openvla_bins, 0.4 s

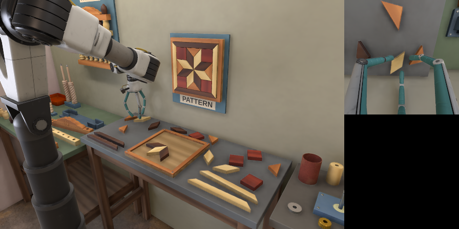R -190 2 1337, 7 90 43, -39 -37 84, 53, tips 0 -33 199, 28 16 199, -28 17 200. Base. Camera 563, -4 -92 -40

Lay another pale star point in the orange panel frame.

128 131 130 128 128 128 78 128 128 128 128 128 128 128 128 128 128 128 128
